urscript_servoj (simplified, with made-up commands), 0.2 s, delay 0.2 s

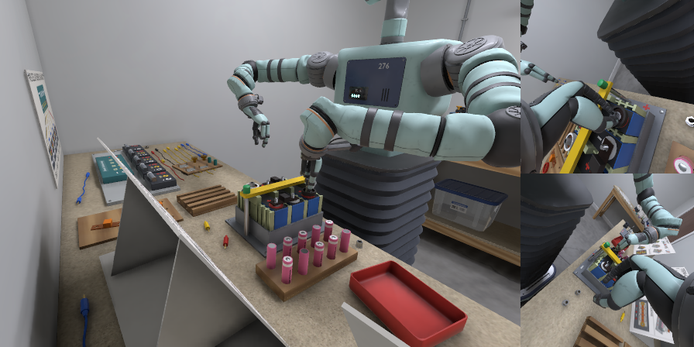R joints 55 79 -61 123 124 -61 -26, 350 -186 187, 0 0 -100, 0 100 0, 14, tips 12 21 104, 13 58 105, 5 37 63. L joints 56 42 -59 103 122 -86 -33, 363 53 127, 0 2 -100, 49 87 1, 1, tips 12 -29 104, 13 -50 105, 5 -36 60. Torso joints 351. Base. Camera 822 482 378, -54 -77 -34, -82 57 2
right: servoj([0.9669, 1.3702, -1.0563, 2.1523, 2.1647, -1.0616, -0.4574])
right: rq_move(210)
right: set_thumb([0.012, 0.021, 0.104])
right: set_index([0.013, 0.058, 0.105])
right: set_middle([0.005, 0.037, 0.063])
left: servoj([0.9787, 0.7325, -1.0293, 1.7906, 2.1350, -1.4954, -0.5675])
left: rq_move(251)
left: set_thumb([0.012, -0.029, 0.104])
left: set_index([0.013, -0.050, 0.105])
left: set_middle([0.005, -0.036, 0.060])
set_torso([0.351])
set_base([0.000, 0.000, 0.0000])

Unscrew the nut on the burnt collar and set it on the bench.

right: servoj([0.9684, 1.3683, -1.0571, 2.1496, 2.1653, -1.0635, -0.4569])
right: set_middle([0.005, 0.036, 0.062])
left: servoj([0.8285, 0.8495, -1.0066, 2.1452, 1.3452, -1.2289, 0.5368])
left: rq_move(255)
left: set_thumb([0.014, -0.044, 0.098])
left: set_index([0.015, -0.036, 0.099])
left: set_middle([0.005, -0.037, 0.055])
set_base([0.000, 0.000, -0.0001])
